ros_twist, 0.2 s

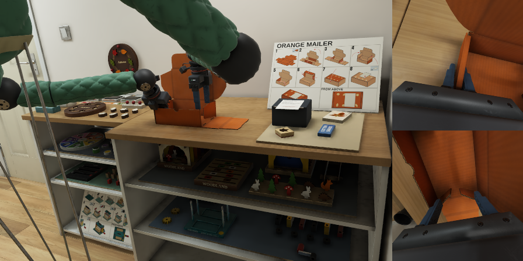R 797 -145 79, 2 0 -100, 100 7 2, 76. L 793 43 26, 58 6 -81, 6 -100 -2, 14. Base. Camera -277 -783 400, 80 51 -33, 51 -86 -9

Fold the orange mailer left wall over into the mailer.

right_twist: {linear: {x: 0.000, y: 0.000, z: 0.000}, angular: {x: 0.00, y: 0.00, z: 0.00}}
right_gripper: {position: 0.077}
left_twist: {linear: {x: -0.001, y: -0.001, z: 0.019}, angular: {x: -0.06, y: -0.02, z: 0.00}}
left_gripper: {position: 0.000}
cmd_vel: {linear: {x: 0.000, y: 0.000}, angular: {z: 0.00}}
